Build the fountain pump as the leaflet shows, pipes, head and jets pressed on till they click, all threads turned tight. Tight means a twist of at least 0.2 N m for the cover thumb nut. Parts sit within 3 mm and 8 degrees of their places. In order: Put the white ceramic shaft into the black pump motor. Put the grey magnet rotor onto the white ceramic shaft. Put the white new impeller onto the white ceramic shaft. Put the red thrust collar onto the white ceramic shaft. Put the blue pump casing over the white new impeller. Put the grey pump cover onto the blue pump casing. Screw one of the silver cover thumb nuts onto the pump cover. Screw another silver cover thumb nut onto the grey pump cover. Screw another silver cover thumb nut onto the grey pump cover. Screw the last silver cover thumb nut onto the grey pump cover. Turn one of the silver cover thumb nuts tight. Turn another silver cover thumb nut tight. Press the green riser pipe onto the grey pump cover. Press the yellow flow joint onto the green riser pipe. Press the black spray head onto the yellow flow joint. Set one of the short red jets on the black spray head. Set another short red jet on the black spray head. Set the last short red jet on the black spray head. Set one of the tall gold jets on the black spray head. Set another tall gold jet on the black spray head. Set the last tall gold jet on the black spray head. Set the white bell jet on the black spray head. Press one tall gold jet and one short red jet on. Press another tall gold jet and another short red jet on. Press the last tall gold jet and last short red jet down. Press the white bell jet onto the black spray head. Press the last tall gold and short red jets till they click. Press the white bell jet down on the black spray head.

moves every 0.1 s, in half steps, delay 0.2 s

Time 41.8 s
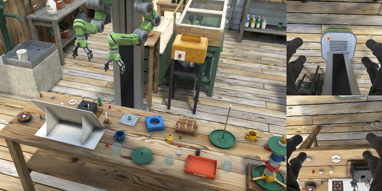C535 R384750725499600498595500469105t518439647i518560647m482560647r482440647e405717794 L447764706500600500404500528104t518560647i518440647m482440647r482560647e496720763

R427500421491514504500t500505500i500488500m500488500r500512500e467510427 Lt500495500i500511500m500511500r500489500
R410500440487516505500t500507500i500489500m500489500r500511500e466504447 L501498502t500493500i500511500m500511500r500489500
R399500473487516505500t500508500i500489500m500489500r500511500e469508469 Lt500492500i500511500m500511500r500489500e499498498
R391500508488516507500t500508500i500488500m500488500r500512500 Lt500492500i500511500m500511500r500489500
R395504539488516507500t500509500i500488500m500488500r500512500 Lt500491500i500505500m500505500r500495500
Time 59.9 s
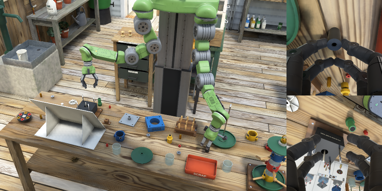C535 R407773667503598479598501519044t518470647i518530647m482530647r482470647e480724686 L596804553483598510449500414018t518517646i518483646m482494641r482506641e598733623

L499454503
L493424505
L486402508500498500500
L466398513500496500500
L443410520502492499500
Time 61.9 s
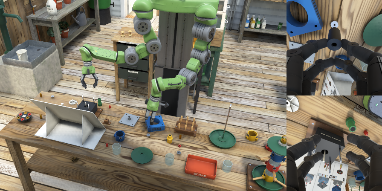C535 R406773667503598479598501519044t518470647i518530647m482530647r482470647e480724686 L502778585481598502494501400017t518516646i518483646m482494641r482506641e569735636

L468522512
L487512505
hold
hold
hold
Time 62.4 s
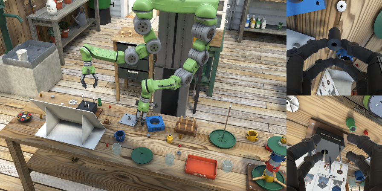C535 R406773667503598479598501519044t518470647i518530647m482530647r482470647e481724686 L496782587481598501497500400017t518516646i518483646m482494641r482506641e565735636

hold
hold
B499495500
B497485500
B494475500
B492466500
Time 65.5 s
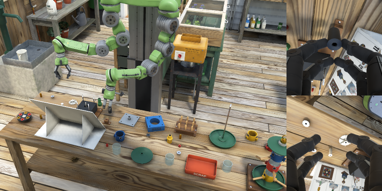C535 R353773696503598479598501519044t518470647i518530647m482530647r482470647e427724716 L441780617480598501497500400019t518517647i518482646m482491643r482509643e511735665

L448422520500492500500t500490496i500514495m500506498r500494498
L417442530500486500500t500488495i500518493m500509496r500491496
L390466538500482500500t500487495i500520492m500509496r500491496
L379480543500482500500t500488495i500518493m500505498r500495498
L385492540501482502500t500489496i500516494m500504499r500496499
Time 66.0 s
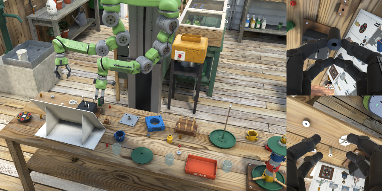C535 R353773696503598479598501519044t518470647i518530647m482530647r482470647e427724716 L423765623481598498507500400018t518517646i518483646m482494642r482506642e497726663

L408520534501484502500i500515494m500503499r500497499
L435542525499488503500t500490496i500514494m500502499r500498499
L465544516t500491497i500512496m500501500r500499500
L486534508500498504500t500492497m500499500r500501500
L499518503i500511496
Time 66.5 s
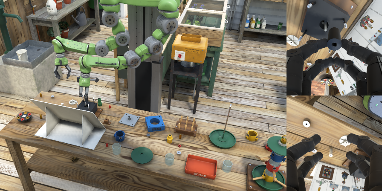C535 R352773697503598479598501519044t518470647i518530647m482530647r482470647e427724716 L400771631482598496519500402018t518517646i518483646m482493643r482507643e482718664

L503504501i500510496m500499500r500501500
Li500511496m500501500r500499500
Lt500490497i500514495m500503499r500497499
L501500504t500489496i500515494m500504498r500496498
L501502513t500490496i500514495m500503499r500497499
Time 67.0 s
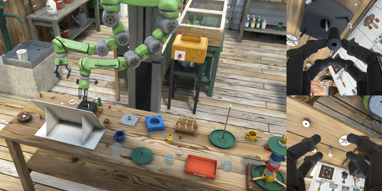C535 R352773696503598479598501519044t518470647i518530647m482530647r482470647e427724716 L399773631480598496519500402018t518517647i518482646m482493643r482507643e482719664

L497504520t500492497i500512496m500500501r500500501
L497504520t500493498i499511497m500499501r500501501
L498504518500498500500t500494498i499509497m500498501r500502501
L500506511t500495498i499507498m500496501r500504501
L501508504t500496498i499505498m500495501r500505501
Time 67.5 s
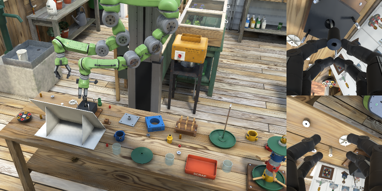C535 R352773697503598479598501519044t518470647i518530647m482530647r482470647e427724716 L398775635480598496520500402019t518517647i518482646m482492644r482508644e482720666

L504510500m500495501r500505501
L503512503t500495498i499507497m500499500r500501500
L503514507t500491497i499513496m500506498r500494498
L502516512t500486495i499520492m500514494r500486494
L502520510t500483493i499524490m500516493r500484493
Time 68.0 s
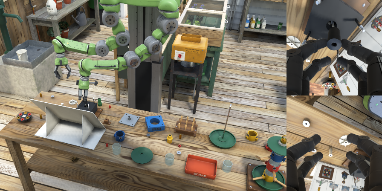C535 R352773696503598479598501519044t518470647i518530647m482530647r482470647e427724716 L398778636480598496520500402019t518517646i518482646m482489644r482511644e482721667

L502522506t500485494i499521491m500509496r500491496
L501522504t500487495i499519493m500506498r500494498
L501518504t500490496i499515495m500502499r500498499
L503516501t500491497i499512496m500500501r500500501
L503516501t500493498i499509497m500497501r500503501
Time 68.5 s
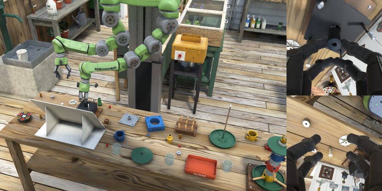C535 R352773696503598479598501519044t518470647i518530647m482530647r482470647e427724716 L398785637480598496520500402018t518516646i518482646m482494643r482506643e482722667

L503514501t500494499i499508498m500496502r500504502
L503516503t500495498i499506498m500496501r500504501
L503520503t500496499i499505499m500496502r500504502
L503520501m500496501r500504501
L503516501t500497499i499504499
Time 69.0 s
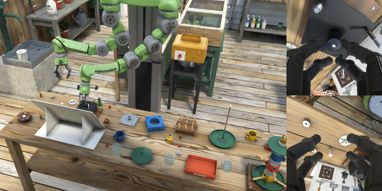C535 R352773696503598479598501519044t518470647i518530647m482530647r482470647e427724716 L398790637480598496520500402019t518517647i518482647m482489645r482511645e482722667

L503510501i499504499m500497501r500503501
L503502501i499504499
Li499504499
Li499504499
Li499504499
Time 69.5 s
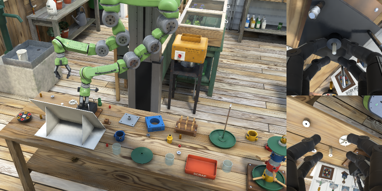C535 R352773696503598479598501519044t518470647i518530647m482530647r482470647e427724716 L398793637480598496520500402020t518517647i518481647m482485646r482515646e482722667

Lt500498499i499504499m500499500r500501500
Li499503499
R508510493 L503500501t500499500i500501500
R517524478 Lt500499500i500499500m500501500r500499500
R529544459 Lt500501500m500499500r500501500
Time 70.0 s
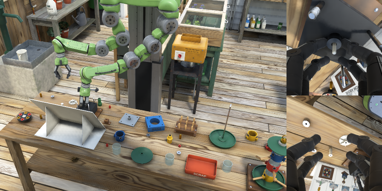C535 R353774696503598479598501519044t518469647i518530647m482530647r482469647e427724715 L398793637480598496520500402021t518518647i518481647m482484646r482516646e482722667

R540564442500498500500 Lt500502500i500498500m500498500r500502500
R547578433502498499500 Lt500503500i500497500m500497500r500503500
R551584427502498499500 Lt500504500i500495500m500496500r500504500
R547582428 L503486503t500508499i500491499m500493500r500507500
R542572437 L503464501m500493500r500507500
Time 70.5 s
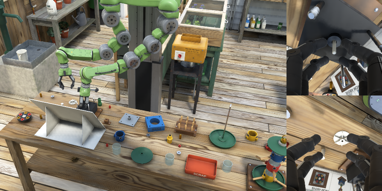C535 R364795678504598481598500520044t518469647i518530647m482531647r482469647e435732714 L398793637480598496520500402028t518521647i518477647m482481646r482519646e482722667

R533552453498498501500 L509434496t500506499i500498500
R524534469 L520412490500498500500t500501500i500502500
R515518483 L543416477500494500500t500498500
L570430460500490500500
L592462445499486498500
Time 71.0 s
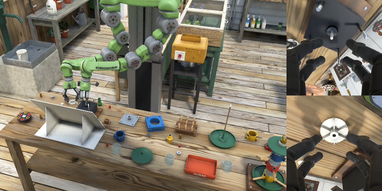C535 R370806668505598481598500521044t518469647i518530647m482531647r482469647e437737713 L404774633480598495523500403036t518526646i518474646m482475646r482525646e486723667

L602494437499484498500
L606514435502484499500
L608516435502484499500
L608516435499484498500
L608518436499482498500
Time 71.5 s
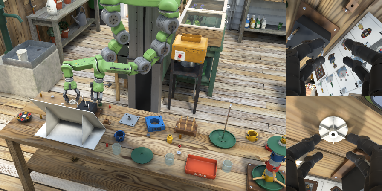C535 R370806668504598480598500521044t518469647i518530647m482531647r482469647e437737713 L428774618480598493535501407035t518525646i518475646m482475646r482525646e502732664

L606518437499482498500
L606516435499484498500
L606516435499484498500
L606516435499484498500
L605516438499484498500
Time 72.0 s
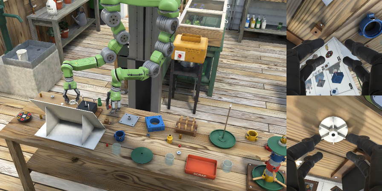C535 R370806668504598480598500521044t518469647i518530647m482531647r482469647e437737713 L457778600482598490550500413035t518525646i518475646m482475646r482525646e517737662

L605516438500484500500
L605516438500484500500
L604518436499484498500
L593524442499484498500
L580530452497486499500
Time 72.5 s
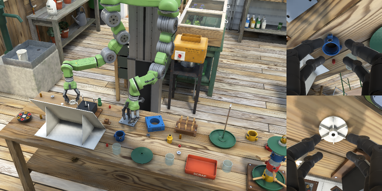C535 R370806668504598480598500521044t518469647i518530647m482531647r482469647e437737713 L488784580484598488563501423034t518525646i518475646m482475646r482525646e526738658

L558530467497490499500
L536526482
L518516491
hold
L501500502500498500500
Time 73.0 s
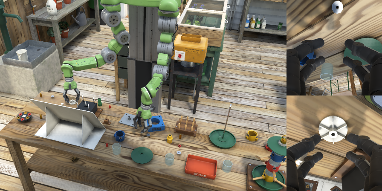C535 R371806668504598480598500521044t518469647i518530647m482531647r482469647e437737713 L499790573485598487568500426034t518525646i518475646m482475646r482525646e530738655

hold
Rt500502500i500498500m500498500r500502500
R501506502t500508500i500492500m500493500r500507500
R498518501500502500500t500513500i500487500m500488500r500512500
R498518501t500513500i500487500m500487500r500513500
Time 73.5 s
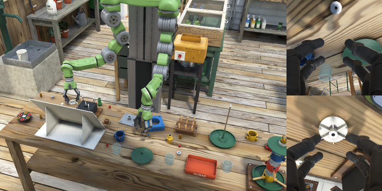C535 R371806668504598480598500521039t518472647i518528647m482528647r482472647e437737713 L499791573485598487568500427034t518525646i518475646m482475646r482525646e530738655

R501512502501502502500t500511500i500488500m500487500r500513500
Ri500494500m500494500r500506500
R501500502t500502499i500497499m500498499r500502499
Rt500506497i500490496m500493497r500507497
Rt500511494i500483492m500486493r500514493 L501498502
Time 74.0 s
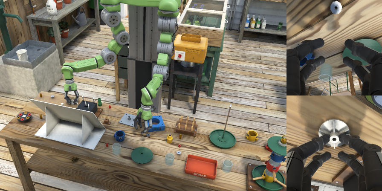C535 R370809668504598481598500520013t518486647i518515648m482514647r482486647e437738713 L499791573485598487568500427034t518525646i518475646m482475646r482525646e530738655

Rt500514494i500479491m500483492r500517492
Ri500480491
R503482501i500479491
R503460501i500480491
R504432499t500514494
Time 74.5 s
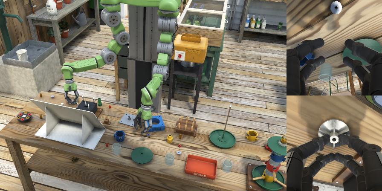C535 R370808668504598481598500520010t518487646i518514646m482506643r482494643e437738713 L499791573485598487568500427034t518525646i518475646m482475646r482525646e530738655

R506406493
R507386491
R509378490
R526390466e493460492 Le499502498
R546416437
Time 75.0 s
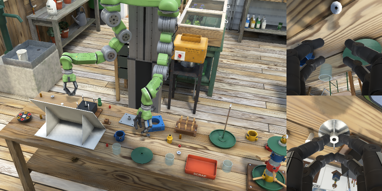C535 R372779665503598480598501520010t518487646i518514646m482506643r482494643e438731713 L499791573485598487568500427034t518525646i518475646m482475646r482525646e530738655

R564446415
R571464402
R575482396499500498500
R575496396
R564518411
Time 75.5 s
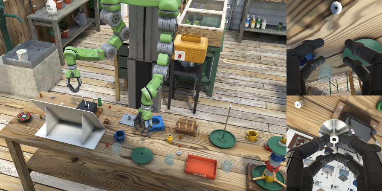C535 R388769643503598481598501520010t518487646i518514646m482506643r482494643e437728709 L499791573485598487568500427034t518525646i518475646m482475646r482525646e530739655

R551542433
R535548457
R519540478
R508526493
R502510499
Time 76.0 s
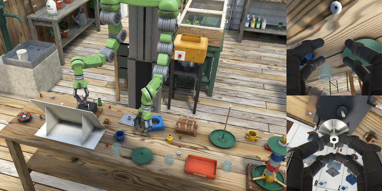C535 R400779626504598481598500520010t518487646i518514646m482506643r482494643e436732703 L499791573485598487568500427034t518525646i518475646m482475646r482525646e530739655

hold
hold
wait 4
R499498503
hold
hold
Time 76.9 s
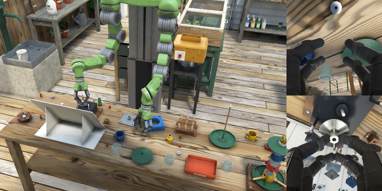C535 R400779626504598481598500520010t518487646i518514646m482506643r482494643e436732703 L499791573485598487568500427034t518525646i518475646m482475646r482525646e530739655

R504502511
R509504522502502499500
R512506530
R513506534504500500500
R512504530
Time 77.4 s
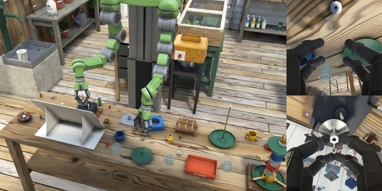C535 R401780629504598481598500519010t518487646i518514646m482506643r482494643e438733706 L499791573485598487568500427034t518525646i518475646m482475646r482525646e530739655

R510504520
R504506509
R501508504
R501510502
R501512502
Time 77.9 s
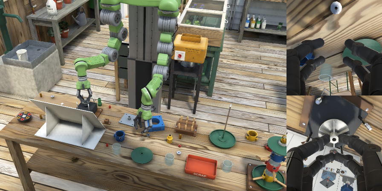C535 R403782634504599483598500519010t518487646i518514646m482506643r482494643e440733709 L499791573485598487568500427034t518525646i518475646m482475646r482525646e530739655

R501514502
R501516502
R501522502
R501526502
R501520502
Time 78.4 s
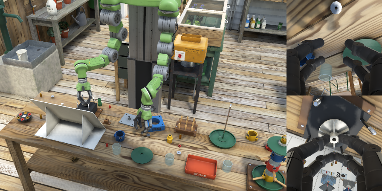C535 R403786634504599483598499519010t518487646i518514646m482506643r482494643e440735710 L499791573485598487568500427034t518525646i518475646m482475646r482525646e530739655

R501512502
hold
R501502502
hold
hold
